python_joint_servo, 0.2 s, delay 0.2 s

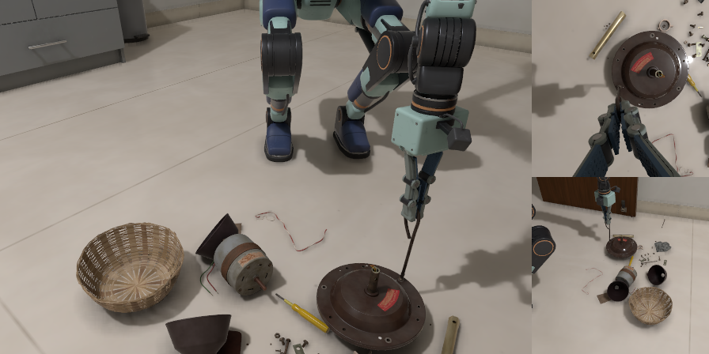R joints -13 83 -13 73 33 24 142, 579 44 212, 5 1 -100, 33 -94 1, 4. Torso joints 6. Camera 1139 -259 636, -85 7 -53, 8 100 0
arm.servo_j([-0.232, 1.452, -0.232, 1.281, 0.582, 0.425, 2.481])
arm.gripper.move(0.004)
torso.move(0.006)

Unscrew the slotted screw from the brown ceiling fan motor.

arm.servo_j([-0.211, 1.451, -0.208, 1.279, 0.542, 0.418, 2.390])
arm.gripper.move(0.000)
